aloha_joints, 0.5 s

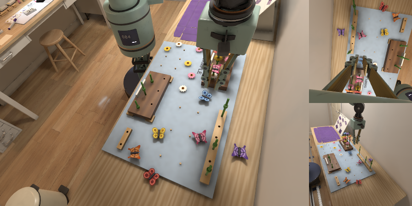R joints -33 38 92 -1 51 53, 714 447 1060, -1 -2 -100, -33 -94 2, 20. Torso joints 158. Base. Camera 1092 349 1531, -53 -17 -83, -7 99 -15
[-0.584, 0.665, 1.613, -0.013, 0.882, 0.933, 0.11, 0.158, 0.000, 0.000, 0.000]

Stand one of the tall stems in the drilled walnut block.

[-0.624, 0.748, 1.504, 0.000, 0.888, 0.965, 0.11, 0.158, 0.000, 0.000, 0.000]
